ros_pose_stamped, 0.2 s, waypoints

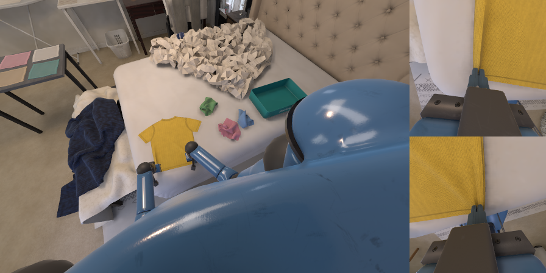R 392 -104 22, 0 0 -100, -22 -98 0, 2. L 451 150 20, 25 -6 -97, -23 -97 0, 3. Base. Camera 88 -29 941, 42 -22 -88, -45 -89 0
right_pose: {position: {x: 0.3919, y: -0.1037, z: 0.0220}, orientation: {x: 0.994, y: -0.111, z: 0.001, w: 0.002}}
right_gripper: {position: 0.0018}
left_pose: {position: {x: 0.4513, y: 0.1497, z: 0.0202}, orientation: {x: 0.985, y: -0.112, z: 0.130, w: 0.016}}
left_gripper: {position: 0.0033}
base: {forward: 0.0000, left: 0.0000, turn_left: 0.000}

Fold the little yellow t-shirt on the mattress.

right_pose: {position: {x: 0.3784, y: -0.1014, z: 0.0172}, orientation: {x: 0.994, y: -0.111, z: 0.000, w: 0.002}}
right_gripper: {position: 0.0000}
left_pose: {position: {x: 0.4383, y: 0.1507, z: 0.0164}, orientation: {x: 0.985, y: -0.112, z: 0.129, w: 0.016}}
left_gripper: {position: 0.0027}
base: {forward: 0.0001, left: 0.0000, turn_left: 0.000}
